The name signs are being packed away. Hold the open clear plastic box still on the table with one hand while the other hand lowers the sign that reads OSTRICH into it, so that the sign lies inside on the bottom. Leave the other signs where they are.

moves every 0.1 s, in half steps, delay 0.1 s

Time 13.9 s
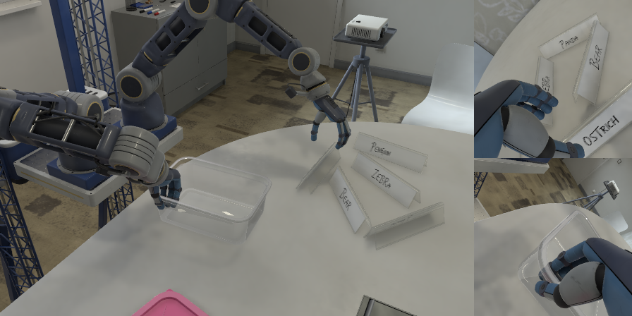C533 R462645433499600495533505594000t513532604i518545605m504544606r489542602e380588434 L562639493491598485416500554056t513495605i518427605m503426605r489427602e481564555

L496538499t500497499i500504500m500504500r500503500
L494548497
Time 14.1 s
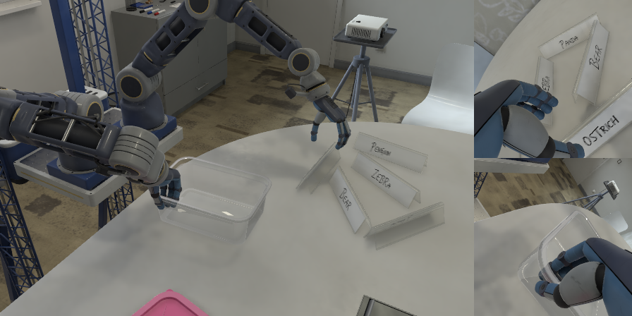C533 R462645434499600495533505594000t513532604i518545605m504544606r489542602e380588434 L562641493491598485416500554056t513495605i518427605m503426605r489427602e482565555

L496548496t500496500i500506500m500505500r500505500
L496544496t500495500i500506500m500505500r500505500
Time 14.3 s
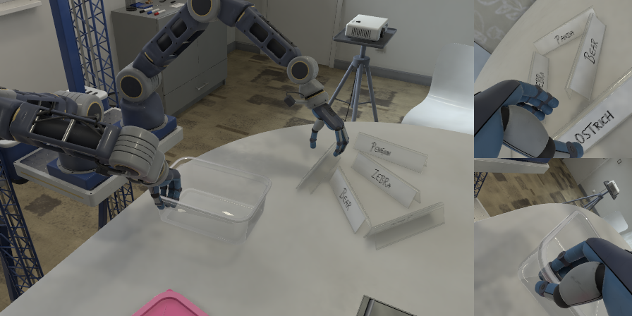C533 R462645433499600495533505594000t513532604i518545605m504544606r489542602e380589434 L562646492491598485416500554050t513493604i518430605m503429605r489429602e483566555

L496536499t500495500i500505500m500505500r500505500
L497522500t500496500i500505500m500505500r500505500
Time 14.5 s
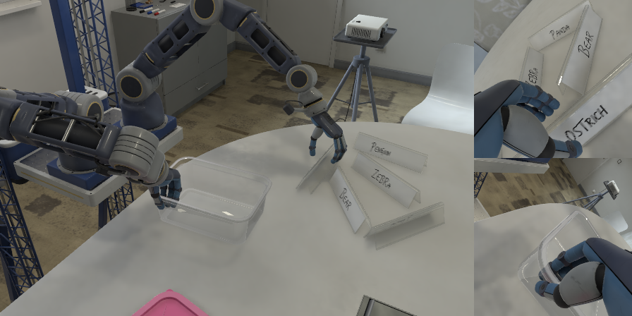C533 R462645433499600495533505594000t513532604i518545605m504544606r489542602e380589434 L562651492491598485416500554045t513490604i518433605m503432605r489432602e485568554

L497514500t500491500i500510500m500510500r500510500
L497506500t500489500i500511500m500512500r500512500
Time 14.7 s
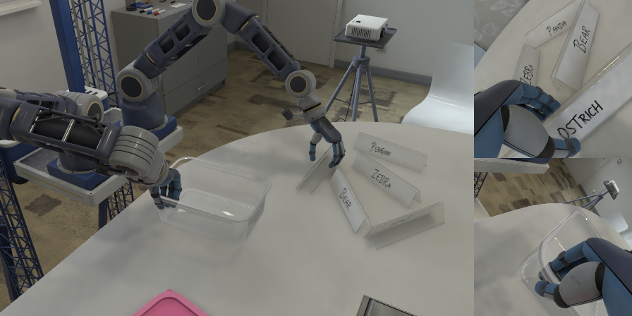C533 R462645433499600495533505594000t513532604i518545605m504544606r489542602e380589434 L561654491491598485416500554039t513488604i518436605m503435605r489434602e486569554

L499502501t500489500i500507500m500510500r500510500
L499500501t500499500i500501500m500500499r500503500
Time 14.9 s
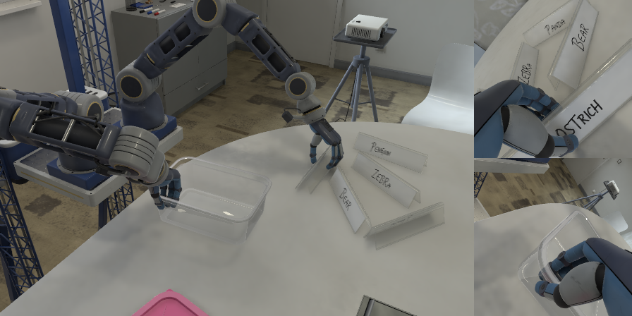C533 R462645433499600495533505594000t513532604i518545605m504544606r489542602e380588434 L561655491491598485416500554028t513483605i518443606m503442606r489443602e486570554

Lt500492498i500502499m500499499
Lt501486496i500505498m500501498r501502499
Lt501484496i500506498m500503499
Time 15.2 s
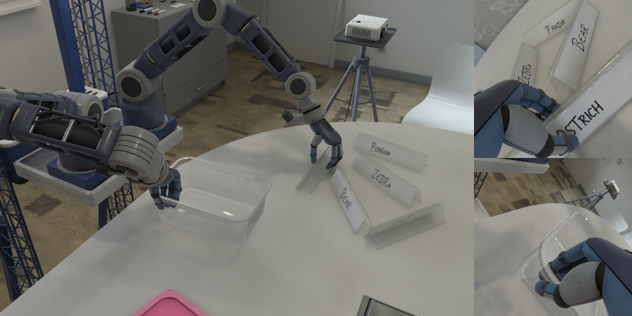C533 R462645433499600495533505594000t513532604i518545605m504544606r489542602e380589434 L561655491491598485416500554029t513484605i518443605m503442605r489443603e486570554

Lt501484496i500508498m500505499
L499498501
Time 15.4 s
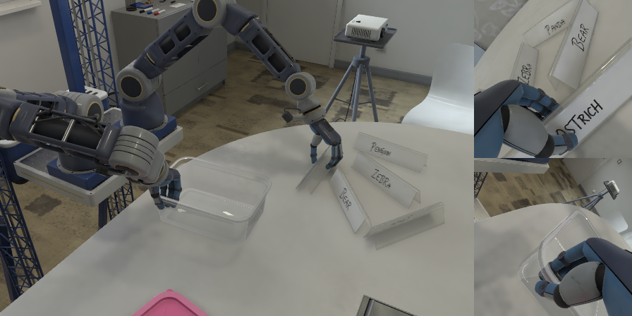C533 R462645433499600495533505594000t513532604i518545605m504544606r489542602e380589434 L561655491491598485416500554027t513482604i518443605m503442605r490443603e486570554

L499490501t500485497
L497476503
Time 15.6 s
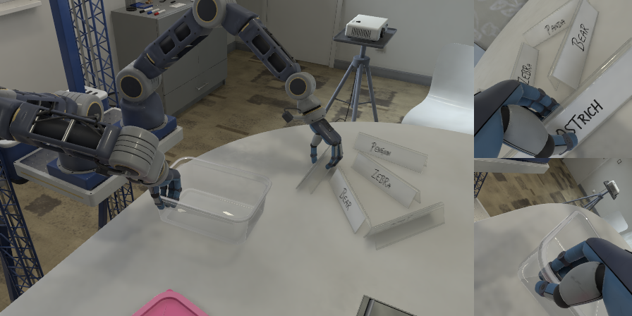C533 R462645433498600495533505594000t513532604i518545605m504544606r489542602e380589434 L561655491491598485416500554026t513482604i518443605m503442605r490443602e486570554

L499450504
L500428506
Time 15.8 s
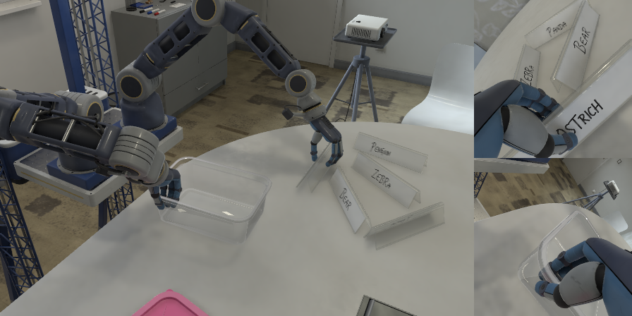C533 R462645433499600495533505594000t513532604i518545605m504544606r489542602e380589434 L561650491491598485416500554026t513482604i518443605m503442605r490443602e484568554

L503422508
L505430510
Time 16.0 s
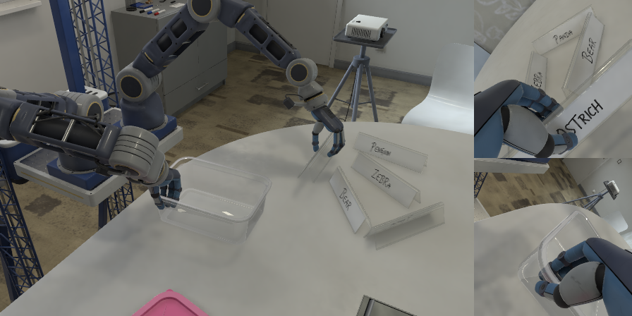C533 R462645433499600495533505594000t513532604i518545605m504544606r489542602e380589434 L561644492491598485416500554026t513482605i518443605m503442605r490443602e483566554

L502456507
hold
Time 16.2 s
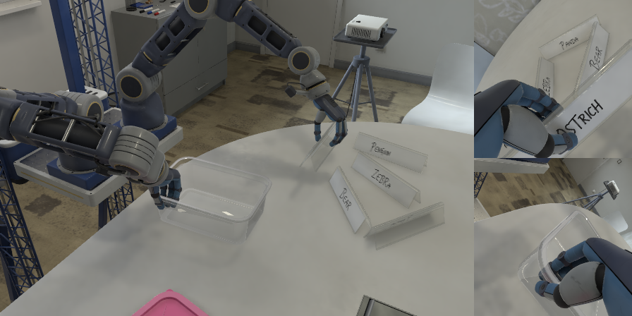C533 R462645434499600495533505594000t513532604i518545605m504544606r489542602e380589434 L562637493491598485416500554026t513482605i518443605m503442605r490443602e481564555

hold
hold
L488488495500508500500
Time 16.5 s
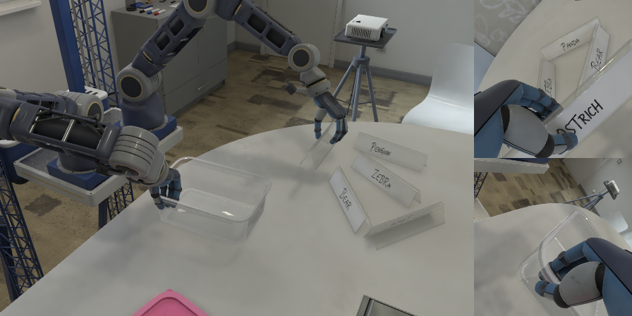C533 R462645433498600495533505594000t513532604i518545605m504544606r489542602e380589434 L562636493491598485416500554026t513482605i518443605m503442605r490443602e480564555

L478478485500516500500
L466470477500524500500
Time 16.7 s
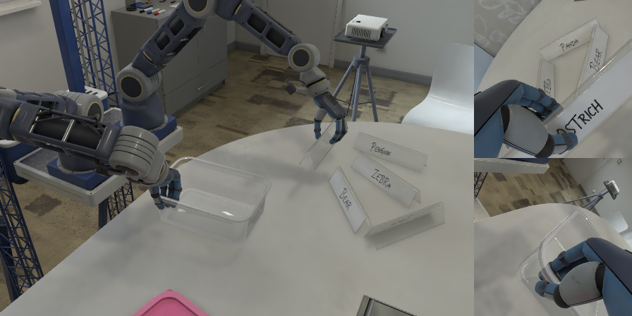C533 R462645433498600495533505594000t513532604i518545605m504544606r489542602e380589434 L561636492490598486417500556026t513482605i518443605m503442605r490443602e480563556

L455468469499532501500
L446468464499536501500
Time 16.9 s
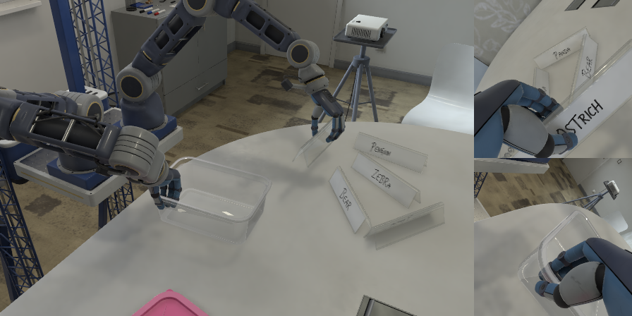C533 R462645433499600495533505594000t513532604i518545605m504544606r489542602e380589434 L558633489489599487422500563026t513482605i518443605m503442605r490443602e480563557

L443470461501538501500
L440474459501538501500
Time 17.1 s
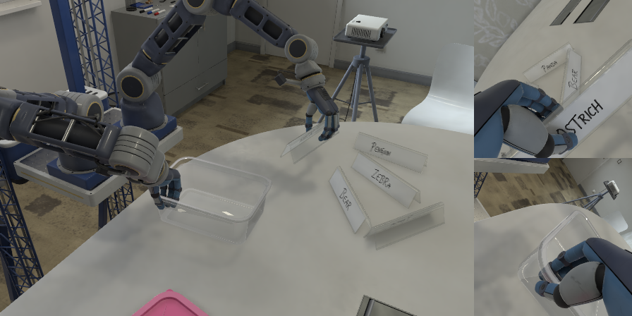C533 R462645434499600495533505594000t513532604i518545605m504544606r489542602e380589434 L552630485487598488432500573026t513482605i518443605m503442605r490443602e479562558

Rt500511497r501496498 L440480459499538501500
L440482459499538501500
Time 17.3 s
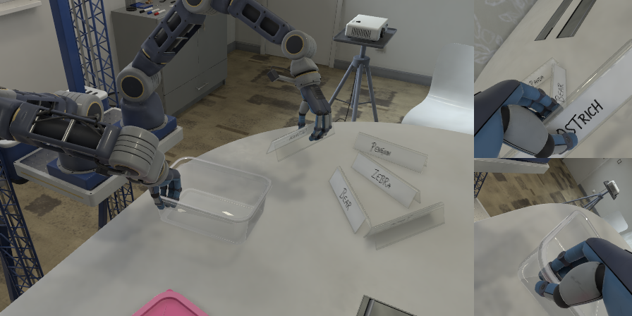C533 R462645433499600495533505594000t513532604i518545605m504544606r489542602e380589434 L546627481485598491443499582026t513482605i518443605m503442605r490443602e479562558

L439484457499538501500
L439486455499538501500
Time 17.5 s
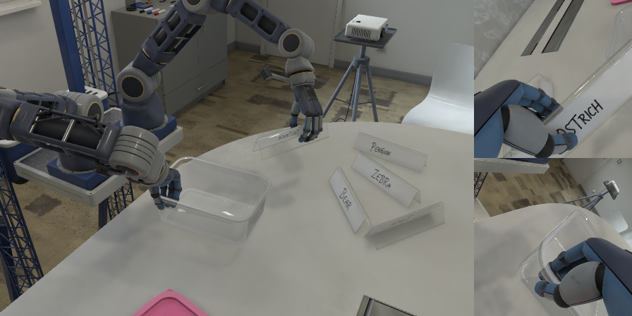C533 R462645434498600495533505594000t513531604i518545605m504544606r490542602e380589434 L539625476484598493456499590026t513482605i518443605m503442605r490443602e479562557

L439490457500538500500
L439490457500538500500
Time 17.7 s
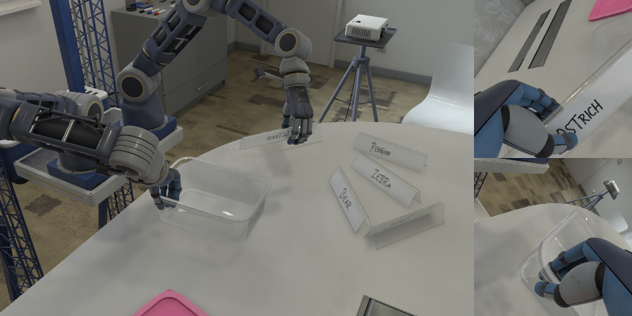C533 R462645433498600495533505594000t513531604i518545605m504544606r490542602e380589434 L533624471482598495469499595026t513482605i518443605m503442605r490443602e480563556

L439492457500538503500
L439496457500538503500
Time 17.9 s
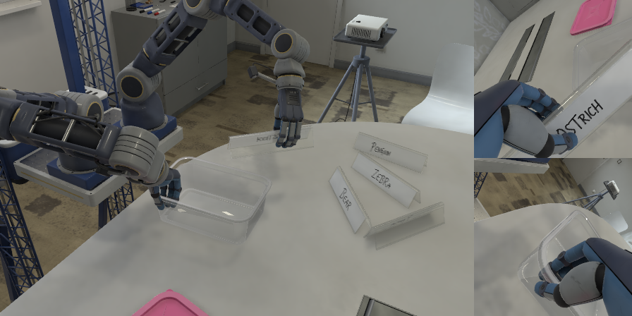C533 R462645433499600495533505594000t513531604i518545605m504544606r490542602e380588434 L524623465482598499487499599026t513482605i518443605m503442605r490443602e481565552

L437496456500538500500
L437496456500536500500
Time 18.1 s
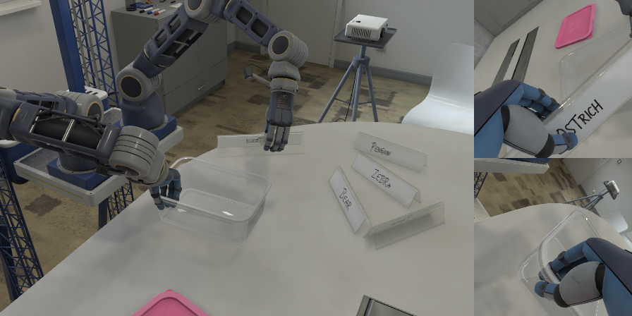C533 R462645433498600495533505594000t513531604i518545605m504544606r490542602e380588434 L518623460481598502502499600026t513482605i518443605m503442605r490443602e482567549

L437500459499536501500
L437504459499538501500
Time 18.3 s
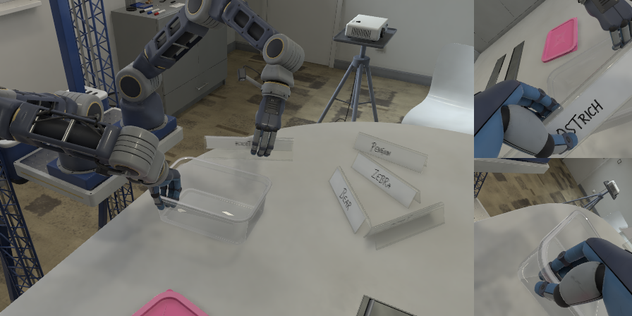C533 R462645433499600495533505594000t513531604i518545605m504544606r490542602e380588434 L513622456481598504512499599026t513482605i518443605m503442605r490443602e482568547

L439504457499538501500
L442506460500532500500
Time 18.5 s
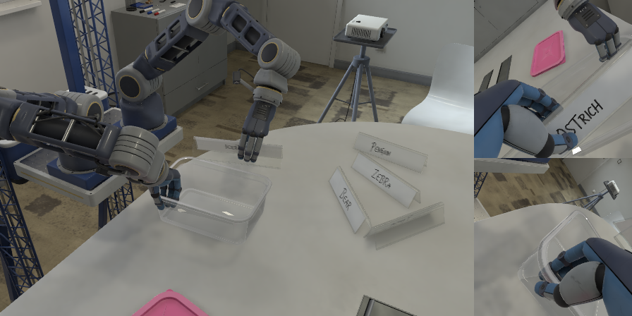C533 R462645433498600495533505594000t513531604i518545605m504544606r490542602e380588434 L504623450482598507530499595026t513482605i518443605m503442605r490443602e483572540

L449512467500522500500
L459514473500512500500
